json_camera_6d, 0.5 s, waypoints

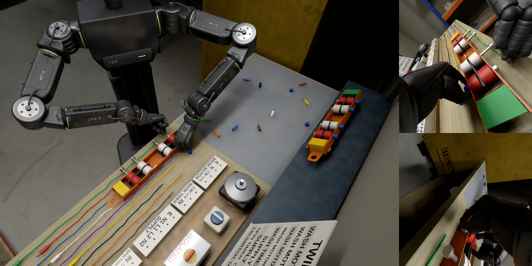R -151 -2 1083, 44 79 43, 63 -61 48, 0, tips 12 35 103, 15 44 106, 5 37 57, -9 35 51, -18 34 46. L -71 49 1044, 0 61 79, 60 -63 49, 8, tips 13 -26 105, 13 -54 106, 6 -38 53, -9 -36 47, -19 -35 43. Base. Camera 1748, 1 -61 -79
{"right": {"position": [-0.151, -0.002, 1.083], "rotation": [-0.639, -0.063, 0.766, 0.631, -0.612, 0.477], "gripper": 0.000, "thumb": [0.012, 0.035, 0.103], "index": [0.015, 0.044, 0.106], "middle": [0.005, 0.037, 0.057], "ring": [-0.009, 0.035, 0.051], "little": [-0.018, 0.034, 0.046]}, "left": {"position": [-0.071, 0.049, 1.044], "rotation": [-0.799, -0.476, 0.368, 0.602, -0.631, 0.490], "gripper": 0.008, "thumb": [0.013, -0.026, 0.105], "index": [0.013, -0.054, 0.106], "middle": [0.006, -0.038, 0.053], "ring": [-0.009, -0.036, 0.047], "little": [-0.019, -0.035, 0.043]}, "base": [0.000, 0.000, 0.000]}

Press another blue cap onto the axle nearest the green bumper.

{"right": {"position": [-0.152, -0.003, 1.084], "rotation": [-0.640, -0.064, 0.766, 0.631, -0.612, 0.476], "gripper": 0.000, "thumb": [0.012, 0.040, 0.103], "index": [0.016, 0.040, 0.104], "middle": [0.005, 0.037, 0.057], "ring": [-0.009, 0.035, 0.051], "little": [-0.018, 0.034, 0.045]}, "left": {"position": [-0.071, 0.049, 1.045], "rotation": [-0.798, -0.477, 0.368, 0.602, -0.631, 0.490], "gripper": 0.018, "thumb": [0.013, -0.018, 0.104], "index": [0.012, -0.059, 0.105], "middle": [0.005, -0.037, 0.061], "ring": [-0.009, -0.034, 0.053], "little": [-0.018, -0.033, 0.049]}, "base": [0.000, 0.000, 0.000]}
